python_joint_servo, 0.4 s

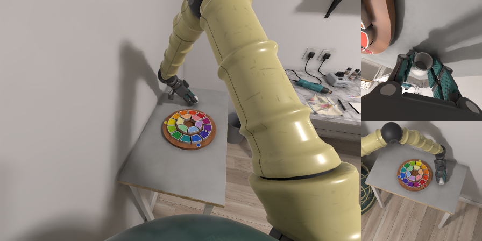R joints 124 1 6 86 -55 -57 -47, 843 -320 32, -1 -62 -79, 100 -2 0, 43. Torso joints 537. Base. Camera 128 -25 609, 68 -22 -70, -30 -95 0
arm.servo_j([2.167, 0.014, 0.102, 1.501, -0.959, -0.994, -0.825])
arm.gripper.move(0.043)
torso.move(0.537)
base.move(0.000, 0.000, 0.000)

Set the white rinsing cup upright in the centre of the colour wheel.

arm.servo_j([2.183, 0.038, 0.119, 1.506, -0.947, -0.989, -0.848])
arm.gripper.move(0.034)
